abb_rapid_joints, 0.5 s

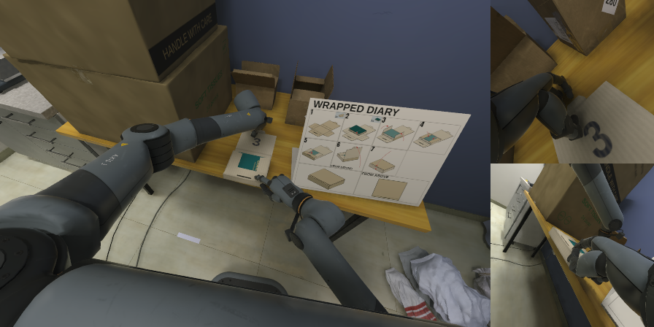R joints -15 28 -38 127 13 -33 -1, 436 -25 758, 34 31 -89, 65 60 46, 0, tips 35 77 94, 30 110 121, 6 41 64, -13 38 59. L joints 65 24 -73 55 53 -47 39, 736 47 750, -7 2 -100, -96 27 7, 21, tips 17 -21 108, 26 -72 108, 6 -44 75, -13 -40 67. Torso joints 584. Base. Head 9 53. Camera 122 11 1330, 59 9 -80, 15 -99 0
T_ROB_R: MoveAbsJ [-14.6,27.6,-38.3,126.7,13.2,-33.0,-1.4], vmax, fine, tool0;
T_ROB_R: g_MoveTo 0.0;
T_ROB_R: Set_thumb [35.0,77.4,94.3];
T_ROB_R: Set_index [29.5,110.1,120.5];
T_ROB_R: Set_middle [5.6,40.6,64.3];
T_ROB_R: Set_ring [-13.0,37.5,59.3];
T_ROB_L: MoveAbsJ [65.0,23.5,-73.4,55.5,53.1,-46.7,39.5], vmax, fine, tool0;
T_ROB_L: g_MoveTo 20.7;
T_ROB_L: Set_thumb [17.4,-20.5,107.6];
T_ROB_L: Set_index [26.3,-71.8,108.4];
T_ROB_L: Set_middle [5.6,-43.6,75.0];
T_ROB_L: Set_ring [-13.1,-40.1,66.7];
Set_torso [583.7];
Set_base [0.0,0.0,0.0];
Set_head [8.6,53.3];

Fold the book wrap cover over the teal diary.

T_ROB_R: MoveAbsJ [-14.5,27.3,-38.3,126.3,12.8,-33.8,-1.3], vmax, fine, tool0;
T_ROB_R: Set_thumb [34.9,77.4,94.3];
T_ROB_R: Set_index [28.5,102.2,122.6];
T_ROB_R: Set_middle [5.6,40.6,64.2];
T_ROB_R: Set_ring [-13.1,37.2,60.1];
T_ROB_L: MoveAbsJ [63.4,26.8,-73.2,61.3,50.7,-47.9,42.2], vmax, fine, tool0;
T_ROB_L: g_MoveTo 21.3;
T_ROB_L: Set_thumb [17.4,-20.3,107.6];
T_ROB_L: Set_index [26.3,-73.1,109.5];
T_ROB_L: Set_middle [5.6,-43.8,74.8];
T_ROB_L: Set_ring [-13.1,-40.1,66.8];
